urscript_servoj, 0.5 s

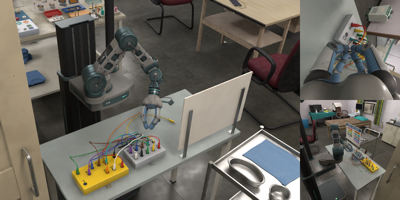R joints 40 -110 32 121 59 38 129, 489 21 100, 51 -57 -65, -22 -81 54, 13, tips 0 -16 157, 16 0 157, 0 16 157, -16 0 157. Torso joints 580. Base. Camera 1520 -892 1289, -60 53 -60, 63 77 5
servoj([0.6910, -1.9118, 0.5569, 2.1039, 1.0270, 0.6678, 2.2523])
rq_move(234)
set_thumb([0.000, -0.016, 0.157])
set_index([0.016, 0.000, 0.157])
set_middle([0.000, 0.016, 0.157])
set_ring([-0.016, 0.000, 0.157])
set_torso([0.580])
set_base([0.000, 0.000, 0.0000])

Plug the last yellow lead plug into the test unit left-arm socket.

servoj([0.6698, -1.8063, 0.6934, 2.0245, 0.9916, 0.5751, 2.2573])
rq_move(235)
set_middle([0.000, 0.016, 0.158])
set_ring([-0.016, 0.000, 0.158])
set_base([0.000, 0.000, -0.0001])
